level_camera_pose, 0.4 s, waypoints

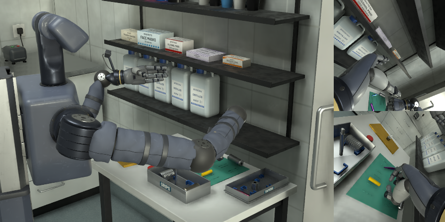R 154 736 1575, 8 99 7, -65 0 76, 4, tips 17 33 106, 18 61 108, 7 43 74, -10 40 66, -22 39 60. L -53 481 1852, 78 -9 -62, -62 0 -79, 96, tips 15 12 123, 21 -106 124, 4 -106 125, -13 -107 122, -28 -104 102. Camera 1589, -1 33 94, 100 2 0
R538684644508599507435500576004t500500500i500500500m500500500r500500500l500500500 L487620713578491438438500421096t500500500i500500500m500500500r500500500l500500500

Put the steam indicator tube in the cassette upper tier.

R537692642508599506435500576010t500496500i499503500l501501499
